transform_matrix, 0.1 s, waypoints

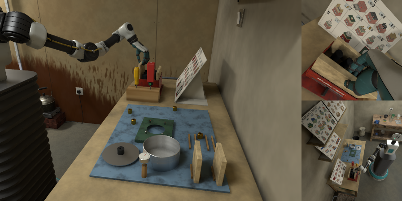R 554 -588 181, 0 4 -100, 5 -100 -4, 11, tips 15 32 125, 22 58 126, 5 58 126, -13 57 122, -27 54 110. Base. Camera -778 -841 505, 91 13 -40, 15 -99 3
matrix: 0.999 0.054 -0.002 0.554 0.054 -0.998 0.037 -0.588 0.000 -0.037 -0.999 0.181; gripper: 0.011; thumb: 0.015 0.032 0.125; index: 0.022 0.058 0.126; middle: 0.005 0.058 0.126; ring: -0.013 0.057 0.122; little: -0.027 0.054 0.110
base: 0.000 0.000 0.000

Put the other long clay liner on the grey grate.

matrix: 0.998 0.055 0.001 0.554 0.055 -0.998 0.034 -0.588 0.003 -0.034 -0.999 0.179; gripper: 0.000; thumb: 0.015 0.056 0.116; index: 0.020 0.040 0.118; middle: 0.005 0.056 0.125; ring: -0.012 0.051 0.120; little: -0.027 0.055 0.110
base: 0.000 0.000 0.001
